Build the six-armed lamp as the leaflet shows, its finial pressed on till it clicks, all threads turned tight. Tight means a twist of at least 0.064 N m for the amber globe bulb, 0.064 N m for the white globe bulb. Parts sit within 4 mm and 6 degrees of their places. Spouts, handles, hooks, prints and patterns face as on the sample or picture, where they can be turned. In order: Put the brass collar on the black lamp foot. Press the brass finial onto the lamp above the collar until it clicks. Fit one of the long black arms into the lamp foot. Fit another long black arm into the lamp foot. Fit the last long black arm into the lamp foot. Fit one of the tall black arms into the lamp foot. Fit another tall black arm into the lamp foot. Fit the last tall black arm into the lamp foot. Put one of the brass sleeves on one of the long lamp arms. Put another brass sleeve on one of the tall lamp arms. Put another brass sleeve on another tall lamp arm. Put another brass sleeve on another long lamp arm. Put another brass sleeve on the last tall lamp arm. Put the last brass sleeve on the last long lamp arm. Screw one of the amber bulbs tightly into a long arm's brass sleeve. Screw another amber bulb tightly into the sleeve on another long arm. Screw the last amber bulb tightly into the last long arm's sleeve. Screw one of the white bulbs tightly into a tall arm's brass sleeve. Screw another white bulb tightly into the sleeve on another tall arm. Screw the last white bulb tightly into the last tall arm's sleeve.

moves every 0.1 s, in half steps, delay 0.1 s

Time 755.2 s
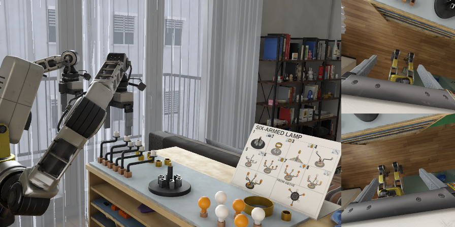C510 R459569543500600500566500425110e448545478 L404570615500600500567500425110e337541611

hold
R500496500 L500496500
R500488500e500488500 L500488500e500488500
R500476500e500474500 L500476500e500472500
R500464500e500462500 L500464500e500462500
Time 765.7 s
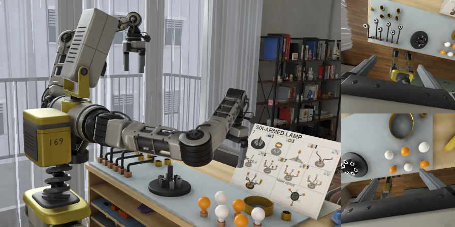C510 R551595555494600508563510423110e519567493 L462530655500600500561500421110e394501655

R500488510491496495500e511488518
R503490509493496495500e508486513 Le498500502
R501492506495498495500e504486511
R499492504496498497500
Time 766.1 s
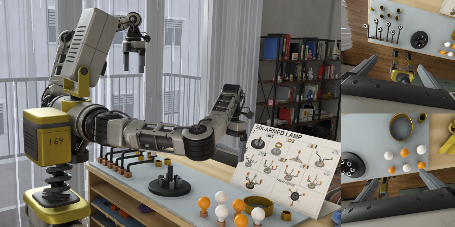C510 R551592558499600501566501425110e521563497 L462530655500600500561500421110e394501655

R500494502
hold
hold
R509516509500500500460 L492510513500496500500e491508517
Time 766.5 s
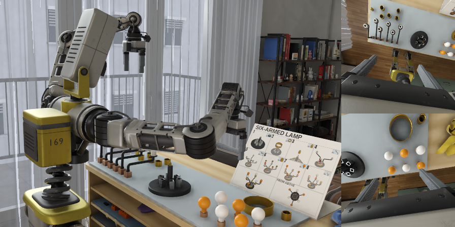C510 R551591558500600500566500425110e522563498 L462530655500600500561500421110e394501655

R519534519500500500460 L481520529500490500500e482520536
R531556533498500500460 L468534552500480500500e467534554
R542572543500500498460 L455546570500474500500
R549584548500500498471 L449552579500472500500e447544555
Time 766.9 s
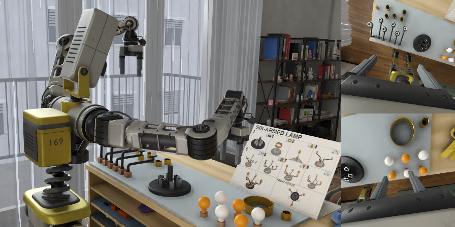C510 R557603565500600500566500425030e524566503 L455537665500600500571500430110e387507666

R551586548 L449552579500470500500e450550551
R551586550 L449554579500468500500
R551586548 L449554579500470502500e453556543
R549584548 L449552579500470500500
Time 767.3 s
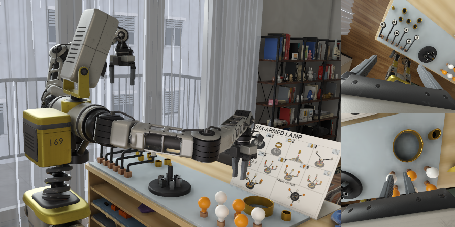C510 R569622575500600500566500425026e528573516 L444549683500600500586500449110e376519676

R548580546 L452550574500472500500
R535562536 L463538555500480502500
R523540524 L476522535500486502500
R515520510 L489510517
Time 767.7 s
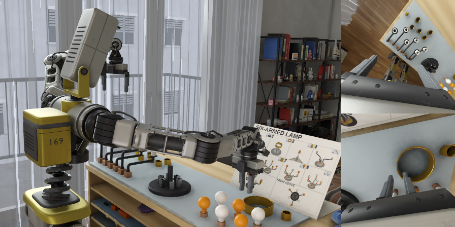C510 R576636583500600500566500425026e529578529 L436557695500600499593500464110e370527680

R506506503
L500500500
hold
R500502500
R498516500
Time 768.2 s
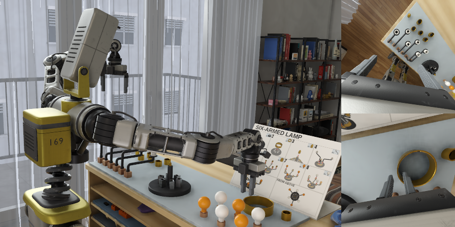C510 R577637584500600500566500425026e528578530 L435558696500600500593500464110e369527681

R496532499
R498534500
R500528500
R500516498
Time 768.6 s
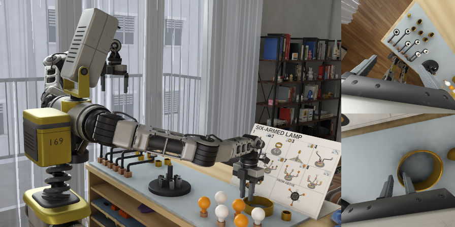C510 R577643584500600500566500425026e528581531 L435558696500600500593500464110e369527681

hold
hold
R500500500500500500474
hold
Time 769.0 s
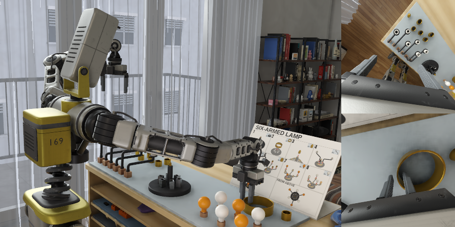C510 R577644583500600500566500425025e528581531 L435558696500600500593500464110e369527681

hold
hold
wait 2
R500482500
R498462502
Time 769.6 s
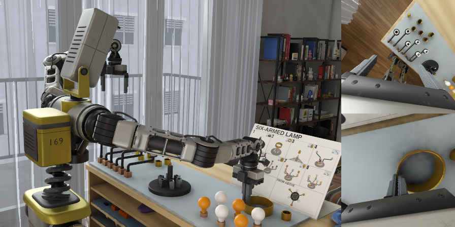C510 R577643583500600500567500425003e528581530 L435558696500600500593500464110e369527681

R486438510e506466489
R471422518e506466489
R449428531e504474490
R431446542
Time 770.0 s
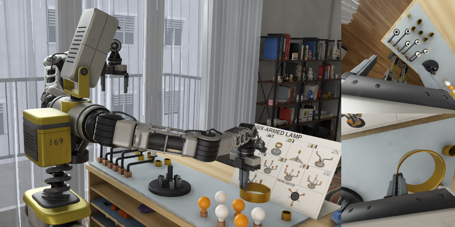C510 R572629586501600500566500425003e529576528 L435558696500600500593500464110e369527681

R420464548500502500500
R413474551
R413478553
R413478551500500502500
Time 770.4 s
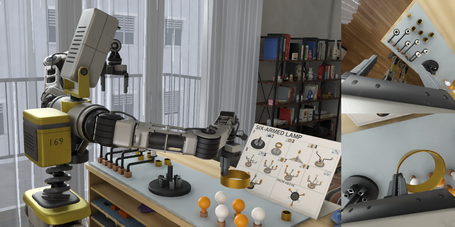C510 R554622597501600500566500425003e529574529 L435558696500600500593500464110e369527681

R413478551500502502500e501490535
R413480551
R413480553
R415478554
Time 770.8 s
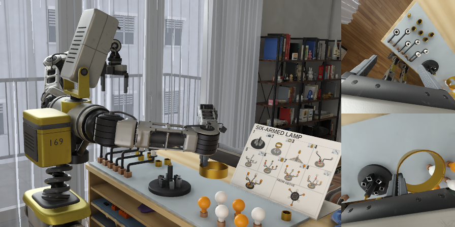C510 R535617608500600500565500424003e529573536 L435558696500600500593500464110e369528681

R415478552500502500500
R413478551
R413478551
R413480551
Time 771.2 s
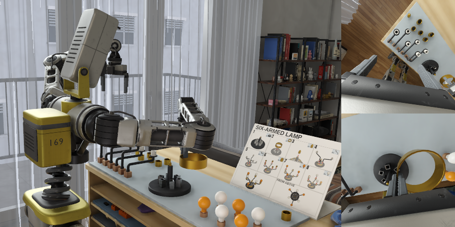C510 R513612622500600500564500423003e526572552 L435558696500600500593500464110e369527681

R417480550500502500500e478474565
R424486545e480462554
R446508532
R469536519
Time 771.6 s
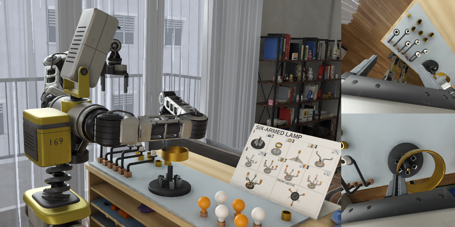C510 R497610631501600500563500423003e522567564 L435558696500600500593500464110e369527681

R487566508
R498582502
R500570500
R500546500
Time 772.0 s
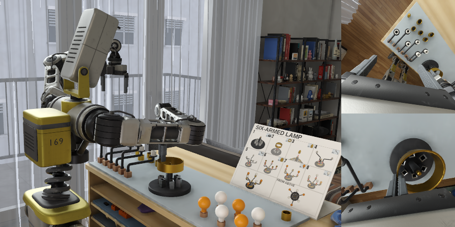C510 R495625632500600500564500423003e521575565 L435558696500600500593500464110e369527681

R500520500
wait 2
R500500498
hold
R500504498
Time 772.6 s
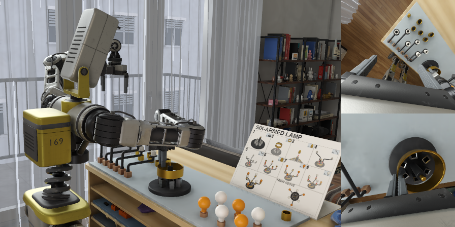C510 R496628632500600500563500423003e521577564 L435558696500600500593500464110e369527681

R500512498
R500518498
R500520500498502498500
R500524500
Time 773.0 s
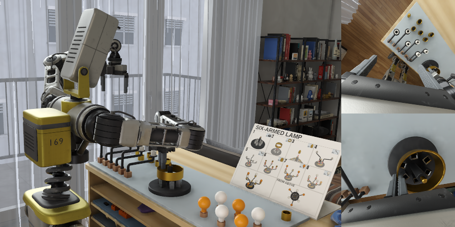C510 R496631632500600500563500423003e520578564 L435558696500600500593500464110e369527681

R498532500500500500500
R500534500e498510500
R502530500
R500520500
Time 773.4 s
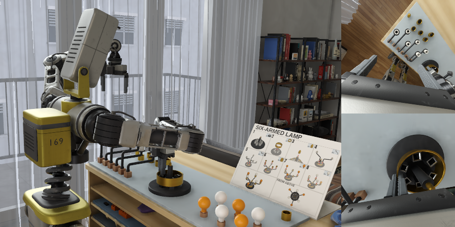C510 R496637632501600500563499422003e520581564 L435558696500600500593500464110e369527681

R498510500
R500502500
hold
hold
R500502500500500500510
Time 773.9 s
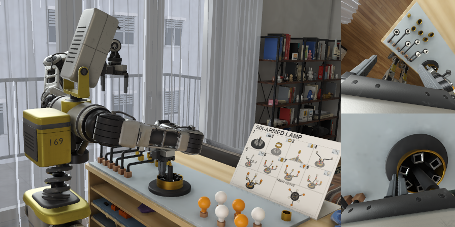C510 R496640632501600500563499422003e520582564 L435558696500600500593500464110e369527681

R500502500500500500507
hold
hold
hold
